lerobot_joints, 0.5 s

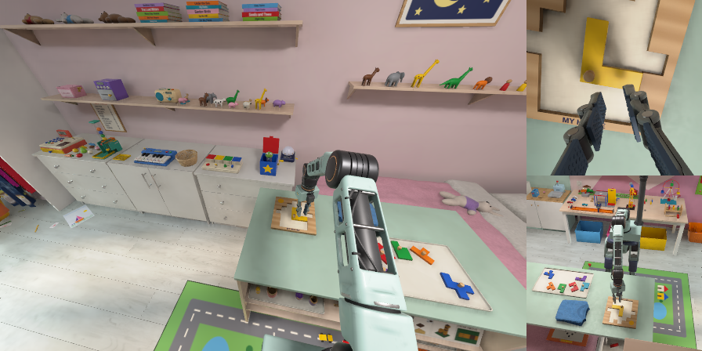R joints -1 63 7 68 -8 47 -16, 656 53 82, 2 1 -100, 42 -91 0, 26. Torso joints 443. Base. Camera 5 150 812, 78 14 -61, 17 -98 0
{"j1.pos": -0.8, "j2.pos": 63.4, "j3.pos": 7.0, "j4.pos": 68.4, "j5.pos": -8.0, "j6.pos": 47.2, "j7.pos": -15.7, "grip.pos": 19, "t1.pos": 442.5, "forward.pos": 0.0, "left.pos": 0.0, "turn_left.pos": 0.0}

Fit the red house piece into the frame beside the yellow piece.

{"j1.pos": 9.7, "j2.pos": 54.6, "j3.pos": 3.9, "j4.pos": 86.2, "j5.pos": -3.4, "j6.pos": 34.1, "j7.pos": -11.2, "grip.pos": 19, "t1.pos": 442.5, "forward.pos": -0.1, "left.pos": -0.2, "turn_left.pos": 0.0}
